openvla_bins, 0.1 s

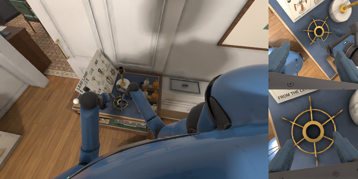R -91 81 880, -39 40 83, 29 -80 52, 80. L -171 75 667, 5 14 99, 81 -59 4, 94. Base. Camera 1757, 0 -54 -84

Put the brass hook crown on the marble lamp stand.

124 132 136 128 130 131 216 128 128 128 128 128 128 255 128 128 128
